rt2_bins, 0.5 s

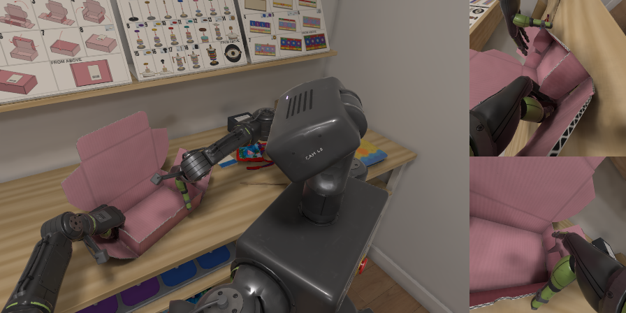R 487 -88 822, 10 -4 -99, 90 -43 10, 96, tips 12 -26 117, 24 128 112, 4 139 114, -15 130 111, -31 107 101. L 546 128 778, 36 -12 -93, -3 99 -14, 0, tips 13 -41 124, 21 -53 126, 5 -54 125, -12 -56 121, -36 -73 111. Base. Camera -79 387 1466, 49 -66 -57, -80 -61 2

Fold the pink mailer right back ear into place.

0 135 135 122 124 117 125 0 127 126 126 128 128 128 128 128 128 128 128 128 128 127 128 128 128 128 128 128 128 254 128 128 128 128 128 128 128 128 128 128 128 128 128 128 128 128 128 128
